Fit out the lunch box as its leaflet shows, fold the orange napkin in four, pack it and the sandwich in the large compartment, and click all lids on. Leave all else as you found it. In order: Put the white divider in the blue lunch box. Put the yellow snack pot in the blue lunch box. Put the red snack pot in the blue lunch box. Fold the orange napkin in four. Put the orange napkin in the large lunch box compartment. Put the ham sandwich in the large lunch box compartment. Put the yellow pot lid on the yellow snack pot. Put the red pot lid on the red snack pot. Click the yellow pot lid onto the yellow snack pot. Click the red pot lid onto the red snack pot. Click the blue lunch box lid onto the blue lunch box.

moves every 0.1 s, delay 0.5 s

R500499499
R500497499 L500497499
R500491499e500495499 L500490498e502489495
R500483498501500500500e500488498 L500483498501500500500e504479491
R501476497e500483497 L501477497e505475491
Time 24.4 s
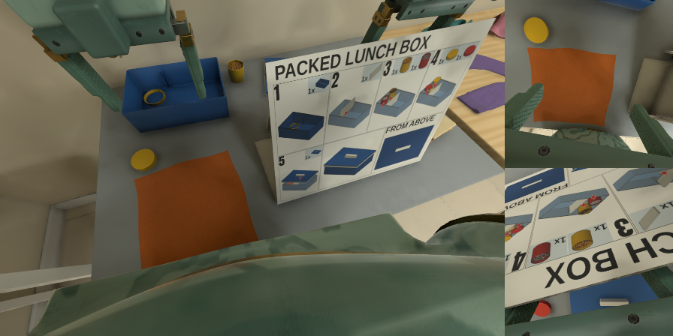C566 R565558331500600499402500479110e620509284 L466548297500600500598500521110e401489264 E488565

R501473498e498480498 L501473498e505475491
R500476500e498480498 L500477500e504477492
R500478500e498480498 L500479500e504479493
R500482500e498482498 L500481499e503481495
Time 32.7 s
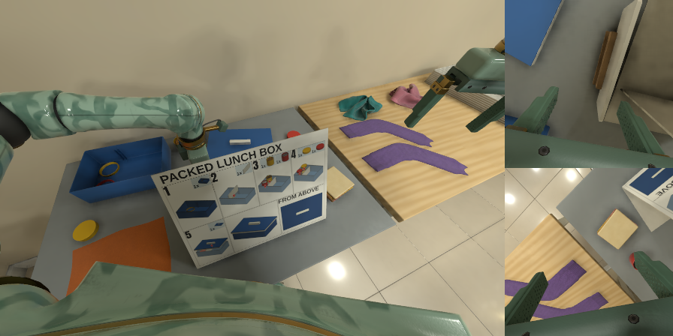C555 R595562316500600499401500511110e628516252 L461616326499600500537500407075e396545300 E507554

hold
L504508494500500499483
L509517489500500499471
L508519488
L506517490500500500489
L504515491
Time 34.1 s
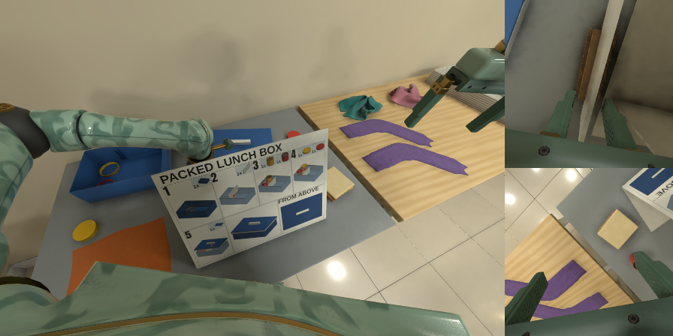C555 R595562316500600499401500511110e628516252 L465627320500600500537500407035e398552300 E507554

hold
hold
L499488499
L498477499
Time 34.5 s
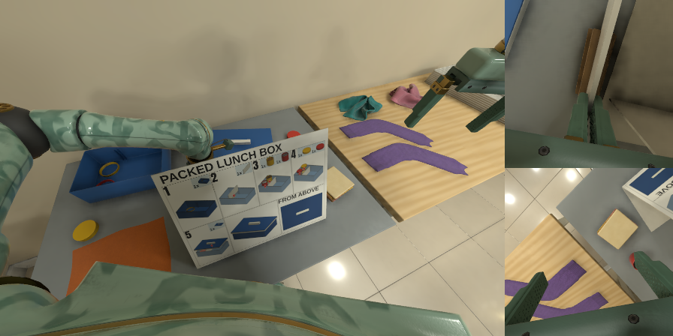C555 R595562316500600499401500511110e628516252 L465627320500600500537500407005e398552300 E507554

L495473501500499500500
L491473503500498500500
L482471507500496500500
L473469511500493500500
L467474511500489500500
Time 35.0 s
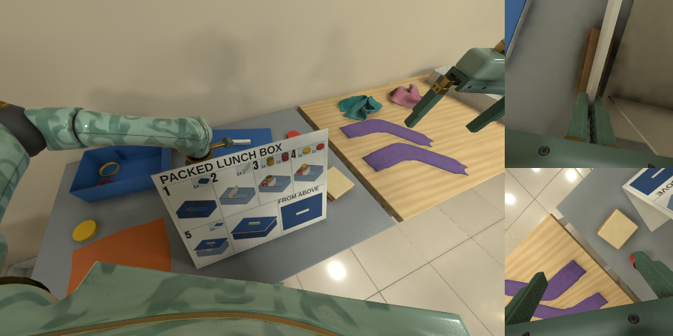C555 R595562316500600499401500511110e628516252 L465624319500600500537500407005e397551300 E507554

L465482508500486500500
L465489504500484500500
L464493503500483501500
L464495502499483501500
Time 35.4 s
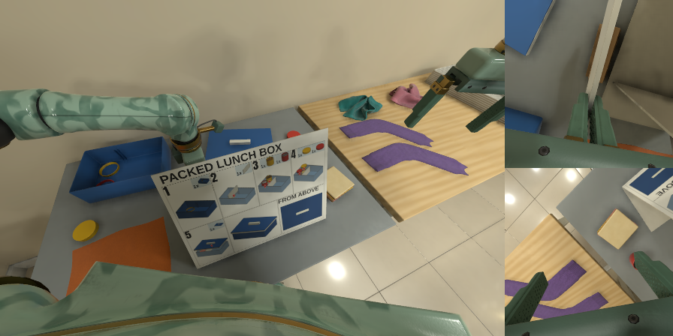C555 R595562316500600499401500511110e628516252 L457609323501600500543500410005e390542296 E507554

L464495502500482500500
L464496502500482500500
L464497502500482500500
L465498502500482500500
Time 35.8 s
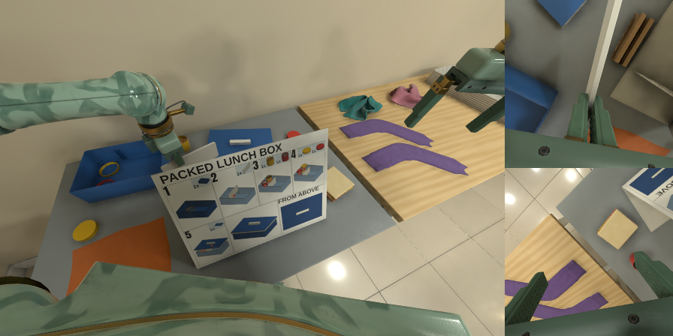C555 R595562316500600499401500511110e628516252 L441604325501600500563500423005e380539286 E507554

L466499502500482501500
L466500502500483501500
L466501502500483500500
L467502501500482500500
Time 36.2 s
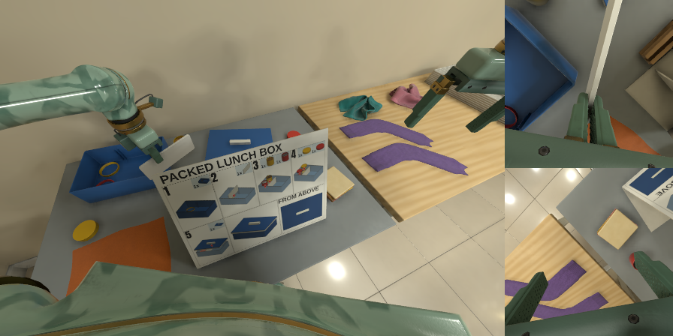C555 R595562316500600499401500511110e628516252 L427602326501600500580499440005e374538278 E507554

L467502501500482500500
L467502502500483501500
L467502502500483501500
L466502502501482500500
